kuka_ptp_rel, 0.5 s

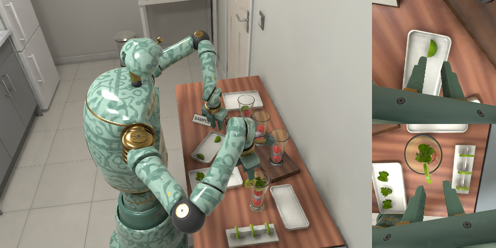R joints 88 67 -55 120 140 -131 -96, 441 -316 240, 17 5 -98, 25 -97 -1, 29. L joints 119 23 -118 123 113 -86 -8, 401 105 100, 12 13 -98, 77 -64 1, 25. Torso joints 285. Base. Camera 228 -1043 1083, 2 77 -64, 99 -9 -8

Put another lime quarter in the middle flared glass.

R: PTP_REL {A1 -0.09, A2 -0.01, A3 0.03, A4 -0.11, A5 -0.07, A6 0.03, A7 -0.13}
L: PTP_REL {A1 -2.56, A2 -0.64, A3 -1.06, A4 -1.00, A5 -2.85, A6 0.68, A7 0.31}
L: GRIP(31.9)
